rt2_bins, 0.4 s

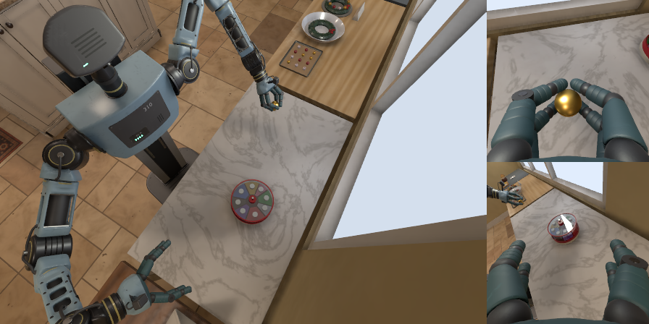R 535 -239 298, 16 83 -53, 89 -36 -30, 112, tips 19 -66 131, 19 66 131, -19 66 131, -19 -66 131. L 363 465 152, 72 -3 -69, -5 -100 0, 2, tips 19 11 129, 19 -8 128, -19 -17 131, -19 17 131. Base. Camera 647 -96 946, -25 30 -92, 75 66 1

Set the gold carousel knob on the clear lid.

0 128 128 128 128 128 128 0 128 128 128 128 128 128 128 128 128 128 128 128 171 67 136 128 128 109 242 128 134 130 128 119 131 128 119 132 128 137 132 128 128 128
